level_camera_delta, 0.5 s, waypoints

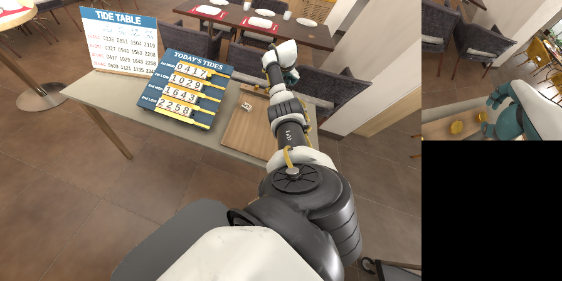R 419 454 674, 0 100 0, 91 0 42, 31, tips 15 24 125, 24 70 125, 6 70 125, -10 40 66, -21 39 60. Base. Head -40 50. Camera 531, 7 83 55, 100 -9 0

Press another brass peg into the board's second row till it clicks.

R501506499500500500501t500500500i500500500m500501501r500501500l499500499 B500500500 E501500
